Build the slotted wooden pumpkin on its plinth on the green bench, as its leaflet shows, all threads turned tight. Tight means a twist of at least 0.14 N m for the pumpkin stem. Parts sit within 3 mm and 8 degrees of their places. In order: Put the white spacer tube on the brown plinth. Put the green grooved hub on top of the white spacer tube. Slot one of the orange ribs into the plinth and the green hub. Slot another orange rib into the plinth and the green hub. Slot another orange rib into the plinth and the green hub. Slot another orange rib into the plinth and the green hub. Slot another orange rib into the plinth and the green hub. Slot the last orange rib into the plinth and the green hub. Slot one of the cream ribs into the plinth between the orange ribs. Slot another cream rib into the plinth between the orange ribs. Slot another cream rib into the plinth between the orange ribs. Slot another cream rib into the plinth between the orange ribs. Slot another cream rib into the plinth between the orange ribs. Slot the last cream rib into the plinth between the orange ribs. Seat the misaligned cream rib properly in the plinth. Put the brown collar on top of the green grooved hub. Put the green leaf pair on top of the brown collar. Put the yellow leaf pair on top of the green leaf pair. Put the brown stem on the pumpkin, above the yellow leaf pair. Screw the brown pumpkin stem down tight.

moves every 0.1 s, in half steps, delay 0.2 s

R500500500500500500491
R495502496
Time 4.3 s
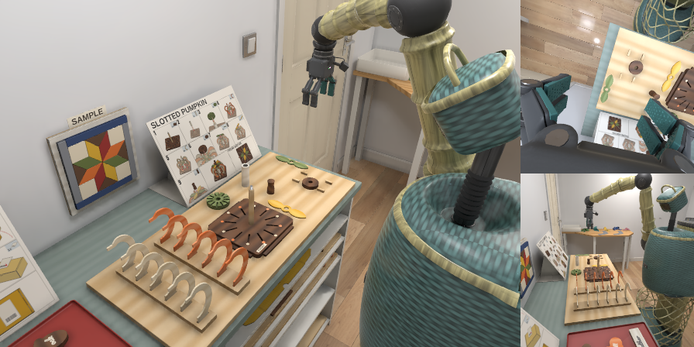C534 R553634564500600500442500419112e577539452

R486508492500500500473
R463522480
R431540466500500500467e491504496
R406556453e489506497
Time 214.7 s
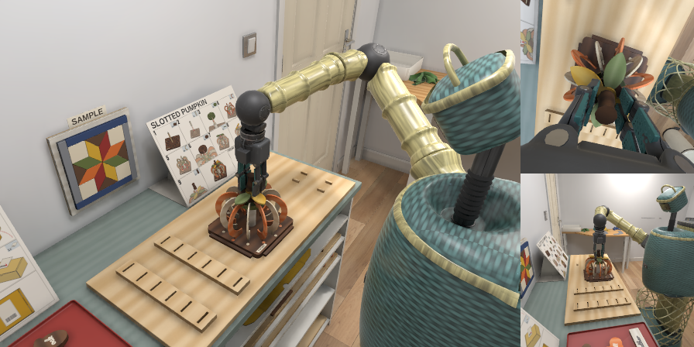C534 R497661475499600502587501452036e588598553

R502500499502394499500
R499502498502396499500e486540513
R499500498502398499500
R500500500501398497500e485538511
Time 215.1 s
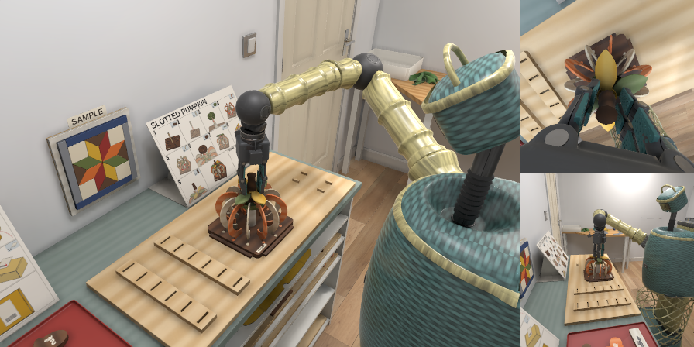C534 R497661475499600502595500530036e585607556

R500500500501398497500
R500502500500398500500e486538508
R499500498500400500500
R500500500502398499500e488534507
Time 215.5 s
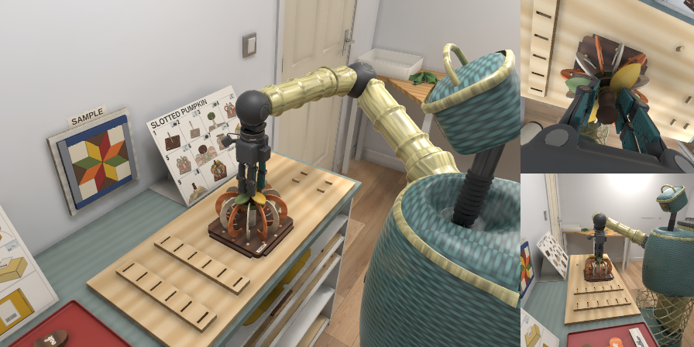C534 R497661476499600502547499588036e582615559

R499500498502398499500e485536506
R499500498501410497500
R500500500501430497464e490522503
R502500499500456500500
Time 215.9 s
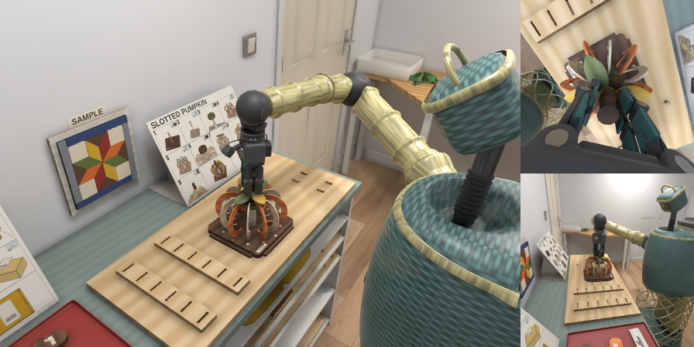C534 R496661475499600502472498596036e580623560

hold
R502500499500496500500
hold
hold
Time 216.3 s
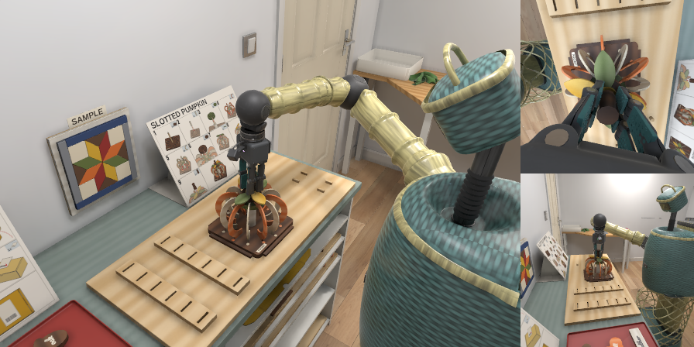C534 R496661475499600501447498585023e578626561

R501500497500526500500
R501500497500552500500e505484497
R501500497500576500500
R502500499500594500500e511472496
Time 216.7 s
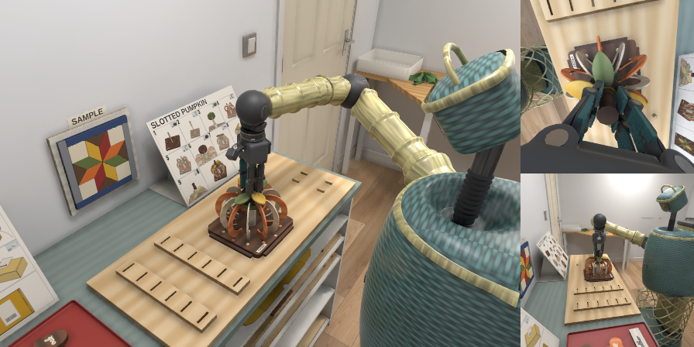C534 R496661475499600501458498591023e579625560

R502500499498602501500
R502500499498604501500e513468495
R502500499501604502500e510470494
R501500497499604503500
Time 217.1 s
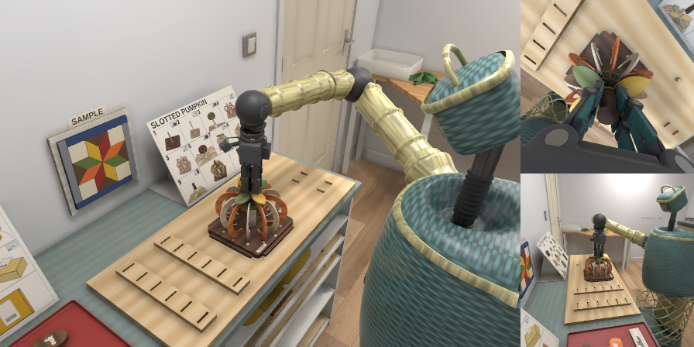C534 R496661475499600501527499596023e581619559

R501500497499606503500e516464491
R502500499498604501500
R502500499498604501500e515464489
R502500499501604502500e512464488
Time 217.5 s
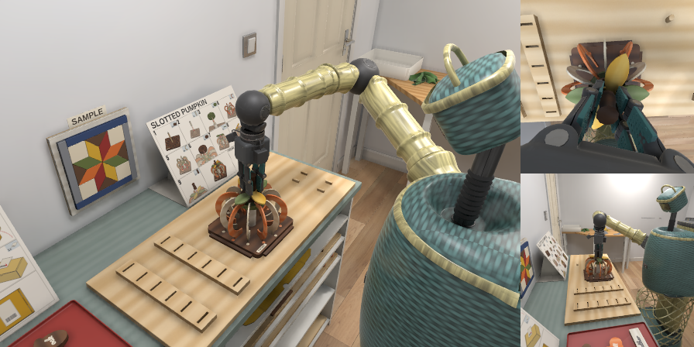C534 R496661475499600502587500548023e584611558

R501500497501604502500e512464488
R501500497499606503500
R501500497499604503500e516460484
R501500497501604502500
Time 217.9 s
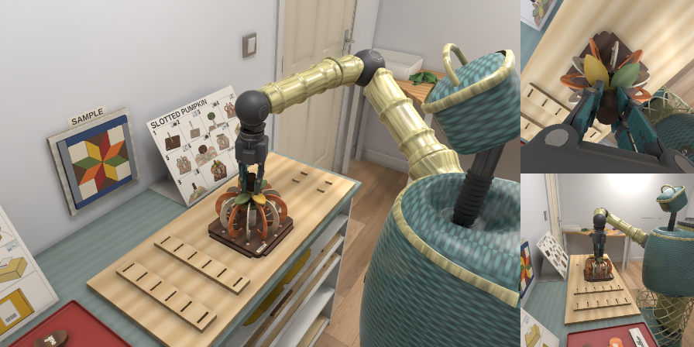C534 R496661475500600501596501472023e586603555

R501502497501606502500e512458481
R501500497499608503500
R501500497499608503500e515456478
R501500497501608502500
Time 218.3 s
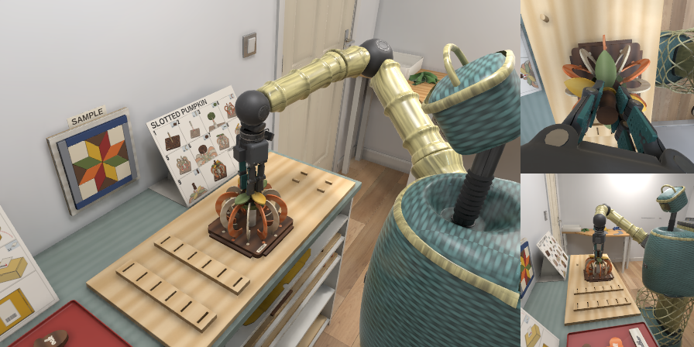C534 R496661476499600501547501412023e589594551

R501502497500610500500e512452470
R501500497500610500500
R501502497498608501500e513450467
R501502497501608502500e512452465
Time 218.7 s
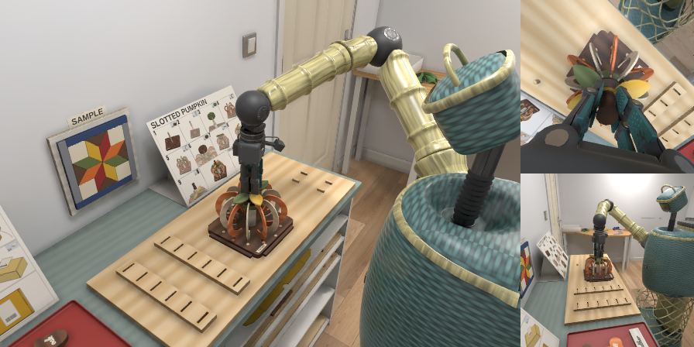C534 R496661476499600501466501406023e592584545

R501502497501610502500
R501502497499610503500e514444452
R501502497501602502500e510450455
R501502497500582500500
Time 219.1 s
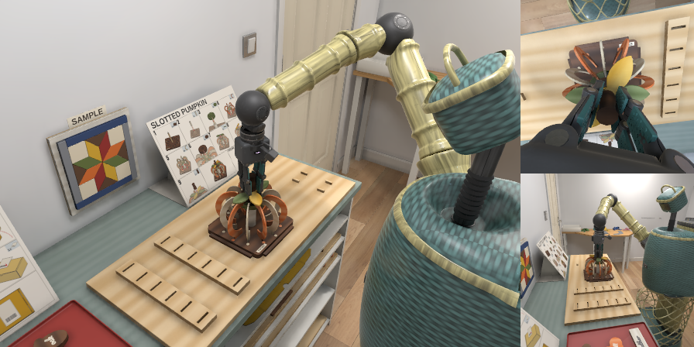C534 R496661476499600502408500461023e595573537

R501502497500556500500
R501502497498528501500
hold
hold
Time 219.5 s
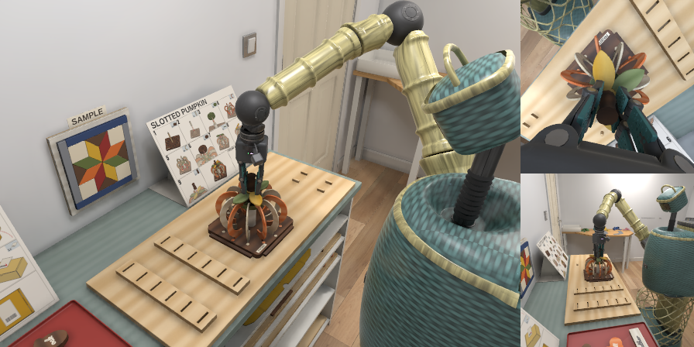C534 R497661476499600502401499512023e597564528

hold
R501502497500510500500e499498498
R501502497500520500500e499492491
R501502497501526502500
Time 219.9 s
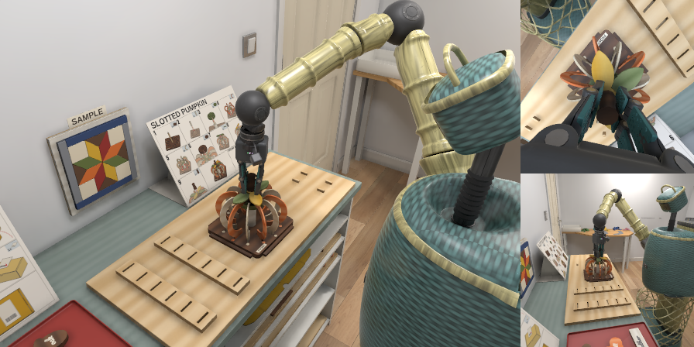C534 R496661476499600501401499515023e597563527

R501502497501526502500
R501502497500516500500
hold
hold
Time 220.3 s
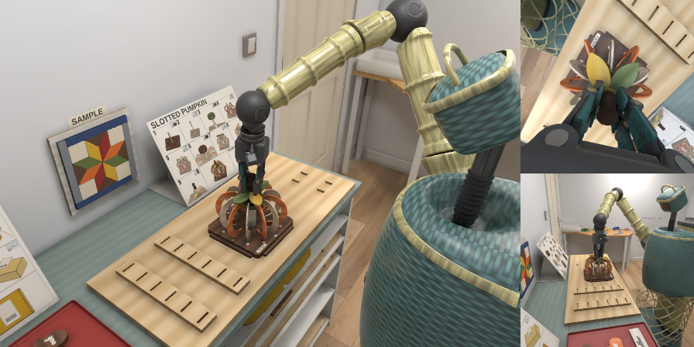C534 R497661475499600502405499531023e597560525

R501502497500502500529
hold
hold
R500502500
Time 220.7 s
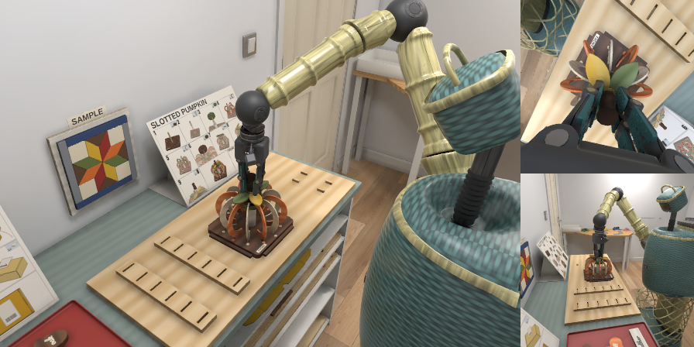C534 R497661475499600502405499532029e597560524

hold
hold
hold
hold
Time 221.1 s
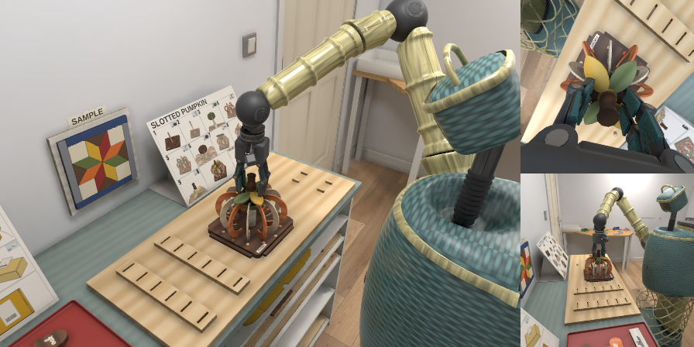C534 R497661475499600502405499533052e597560524

R500486500e506502506
R500468500e511500503
R500442500e521490497
R502418496500500500507e529484490
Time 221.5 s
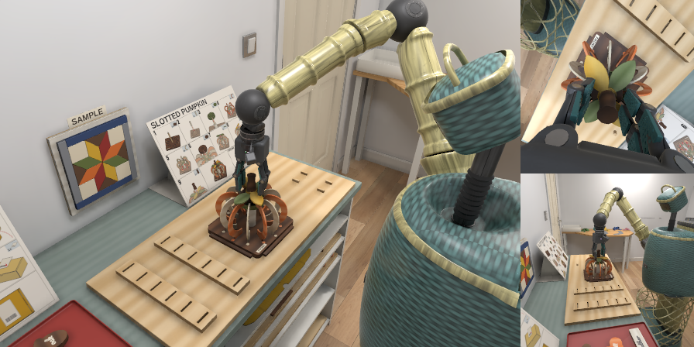C534 R497659475499600502405499532052e598560524

R514408487e539480487
R529410478500500500520e544478484
R544416468e552476481
R553430460500500500510e552476481
